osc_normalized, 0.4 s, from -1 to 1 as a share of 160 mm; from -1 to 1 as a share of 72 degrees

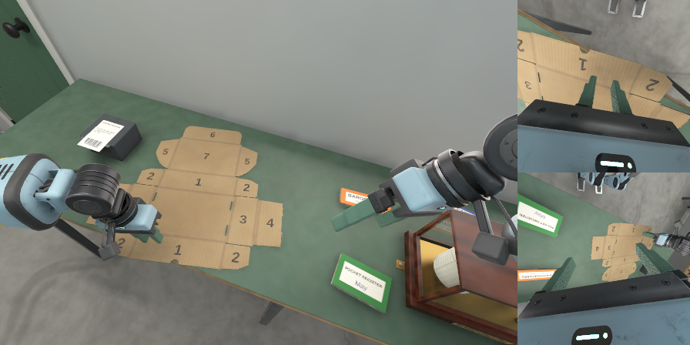R 312 -390 1150, -1 46 -89, -29 85 44, 110. L 361 25 911, -2 -20 -98, 8 98 -20, 27. Base. Camera 138 -201 1500, 59 -4 -80, 2 -100 6

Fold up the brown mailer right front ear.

[0.062, 0.339, -0.313, 0.288, -0.091, 0.327, 0.08, 0.001, -0.001, -0.040, 0.001, 0.002, 0.000, 0.99, 0.000, 0.000, 0.000]
